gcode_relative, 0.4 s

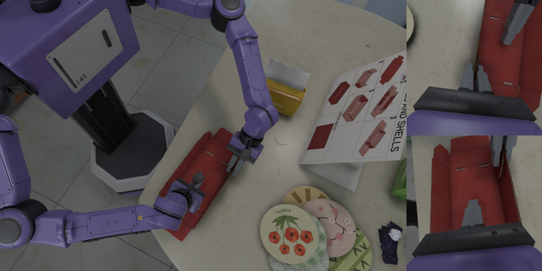R 522 -67 21, -3 64 -77, 100 5 1, 0. L 589 33 32, 1 -56 -83, -100 -2 0, 11. Base. Camera 641 -220 814, -23 35 -91, 82 57 1

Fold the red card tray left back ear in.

T1 G91 G1 X0.0 Y0.0 Z0.0 A0.0 B0.0 C0.0 S0.2
T2 G91 G1 X-5.0 Y5.9 Z4.5 A-0.1 B-0.2 C-0.1 S39.1
